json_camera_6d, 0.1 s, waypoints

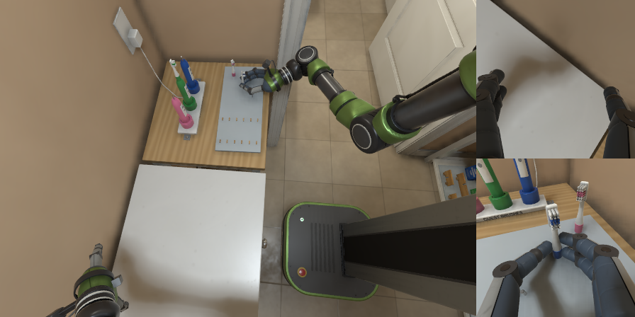R 24 -288 883, -86 -10 50, 28 -91 31, 8, tips 0 -12 146, 12 12 147, -12 15 148. L -305 283 550, -33 26 91, -41 -91 11, 126, tips 0 75 145, 12 -74 147, -12 -74 147. Base. Camera 761, -7 -35 -93
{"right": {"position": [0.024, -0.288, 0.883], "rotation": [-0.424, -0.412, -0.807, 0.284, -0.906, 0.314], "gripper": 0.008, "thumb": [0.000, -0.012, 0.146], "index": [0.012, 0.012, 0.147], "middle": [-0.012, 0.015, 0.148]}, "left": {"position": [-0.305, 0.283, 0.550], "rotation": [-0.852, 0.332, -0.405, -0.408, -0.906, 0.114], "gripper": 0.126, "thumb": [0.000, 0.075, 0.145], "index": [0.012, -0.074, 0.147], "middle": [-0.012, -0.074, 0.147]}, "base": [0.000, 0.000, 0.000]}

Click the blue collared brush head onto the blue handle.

{"right": {"position": [0.024, -0.288, 0.882], "rotation": [-0.424, -0.417, -0.804, 0.291, -0.903, 0.315], "gripper": 0.000, "thumb": [0.000, -0.010, 0.145], "index": [0.012, 0.008, 0.147], "middle": [-0.012, 0.012, 0.147]}, "left": {"position": [-0.305, 0.283, 0.550], "rotation": [-0.855, 0.335, -0.396, -0.409, -0.905, 0.119], "gripper": 0.126, "thumb": [0.000, 0.075, 0.145], "index": [0.012, -0.074, 0.147], "middle": [-0.012, -0.074, 0.147]}, "base": [0.000, 0.000, 0.001]}
